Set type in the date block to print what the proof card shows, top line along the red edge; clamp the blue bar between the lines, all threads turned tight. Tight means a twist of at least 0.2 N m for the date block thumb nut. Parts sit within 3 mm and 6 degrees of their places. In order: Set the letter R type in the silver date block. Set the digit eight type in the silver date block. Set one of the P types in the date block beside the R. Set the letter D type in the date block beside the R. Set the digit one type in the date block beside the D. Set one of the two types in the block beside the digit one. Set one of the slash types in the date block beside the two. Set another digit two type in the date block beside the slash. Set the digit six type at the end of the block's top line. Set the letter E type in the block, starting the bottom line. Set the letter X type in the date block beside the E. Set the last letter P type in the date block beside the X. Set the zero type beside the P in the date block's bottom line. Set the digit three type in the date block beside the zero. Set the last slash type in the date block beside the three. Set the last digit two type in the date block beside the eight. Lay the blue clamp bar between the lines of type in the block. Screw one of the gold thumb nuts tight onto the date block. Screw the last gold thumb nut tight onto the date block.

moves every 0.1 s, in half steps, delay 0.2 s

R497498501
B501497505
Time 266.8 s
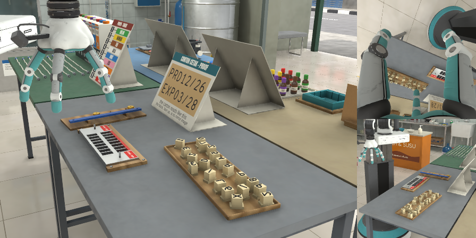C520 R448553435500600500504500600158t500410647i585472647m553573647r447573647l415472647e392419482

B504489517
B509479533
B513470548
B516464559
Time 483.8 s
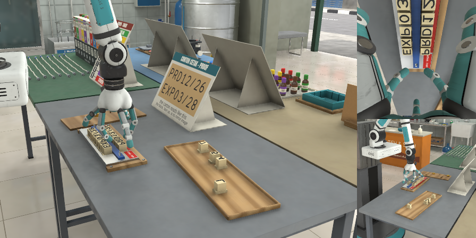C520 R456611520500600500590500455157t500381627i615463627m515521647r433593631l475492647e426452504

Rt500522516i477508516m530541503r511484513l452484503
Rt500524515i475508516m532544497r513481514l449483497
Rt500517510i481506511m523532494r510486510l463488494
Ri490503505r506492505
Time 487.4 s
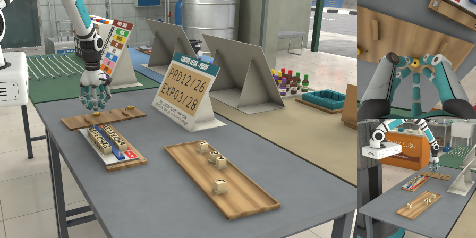C520 R420618617500600500401500511018t500480643i515495642m509512642r491512642l486496642e401477553

hold
hold
hold
hold
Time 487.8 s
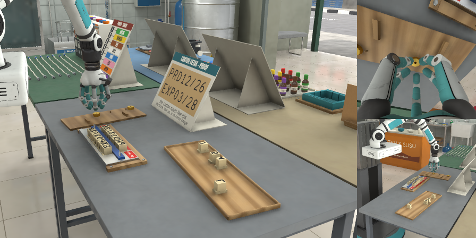C520 R420618617500600500401500511034t500475647i523492647m515520646r485520647l476492647e401477553

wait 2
R500514500
R502530501
R502532501
R500522500
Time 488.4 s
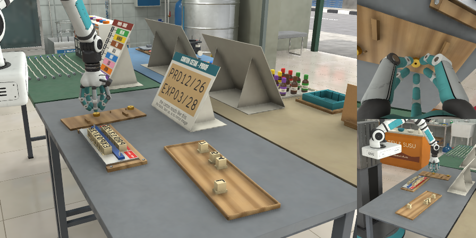C520 R420622618500600500401500511034t500475647i523492647m515520646r485520647l476492647e402480555

R499514497
R499506497
hold
hold
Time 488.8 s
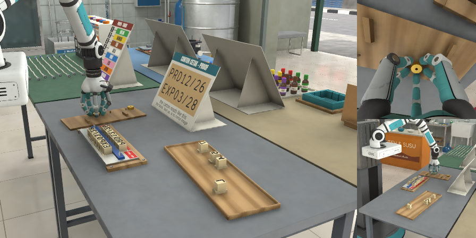C520 R420626618500600500401500511034t500475647i523492647m515520646r485520647l476492647e402483556

Rt500502500i498501500m500500501r501499500l502500500
Rt500505500i495502500m498497501r503496500l505501500
Rt500505500
Rt500505500i495502500m497495500r503496500l505502500
Rt500505500i495502500m496495500r501500500l505502500
Rt500505500i499500500m496495500l505502500
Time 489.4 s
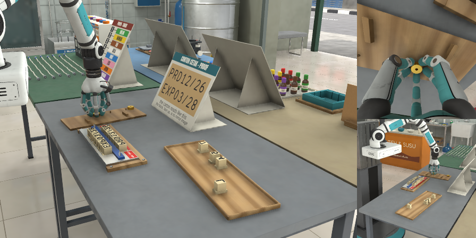C520 R420626618500600500401500511026t500480647i520494647m513518647r487517647l480493647e402483556

Rt500503498i495501497m497496497r503495497l504502497
Rt500509494i486504492m492488491r509487492l513504492
Rt500515490i478507486m487481485r514480486l521507486
Rt500517490i476508485m485480484r515479485l524508485
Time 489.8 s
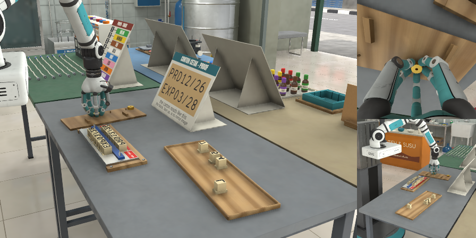C520 R420626618500600500401500511023t500482647i518494647m512516647r488517646l482494647e402483556

Ri477508485m486480485l523508485
Rr514480486
Rl522509486
hold
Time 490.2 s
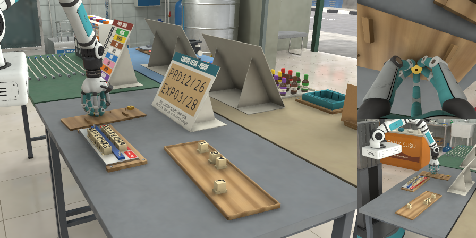C520 R420626618500600500401500511021t500483646i517494646m511516646r489516646l483494646e402483556

R498494499
R498482499
R498468496
R502446489
R506430477
R515432457500496500500i478509486m487480485
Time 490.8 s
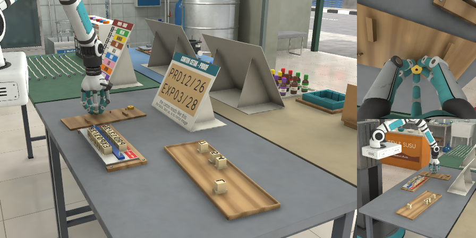C520 R420621618500600500401500511021t500483646i517494646m511516646r489516646l483494646e401478554

R523446434499494502500
R531466412499494502500
R536480397500492500500
R539490389498490499500
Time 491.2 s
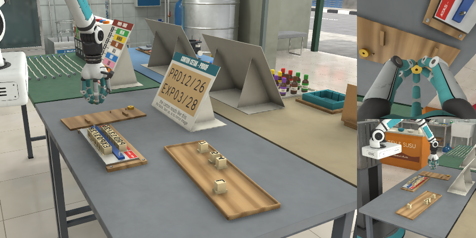C520 R424608607500600500400500508021t500483646i517494646m511516646r489516646l483494646e403465543

R542496386498490499500m488479485l522510485
R540498384500490500500
R540498384500490500500
R540498384498490499500
